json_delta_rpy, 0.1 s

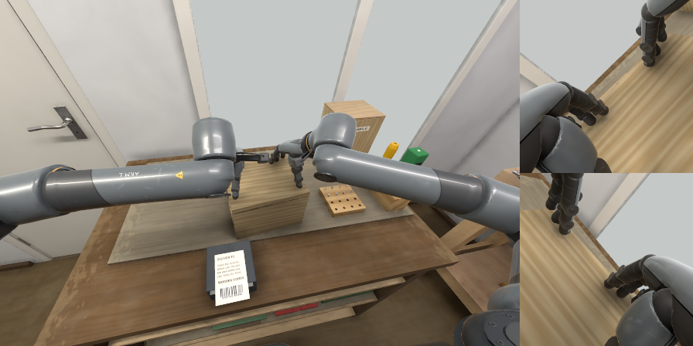R 548 -146 183, 8 2 -100, 91 40 8, 96, tips 15 -16 120, 29 106 123, 6 109 125, -18 107 121. L 523 3 195, 0 0 -100, -99 12 0, 96, tips 18 13 122, 29 -106 123, 6 -107 124, -18 -107 121. Base. Head -8 43. Camera 129 -9 575, 73 -10 -68, -14 -99 0

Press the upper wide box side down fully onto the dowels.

{"right": {"grip": 0.95}, "left": {"position": {"x": -0.1, "y": -0.3, "z": -0.1}}}
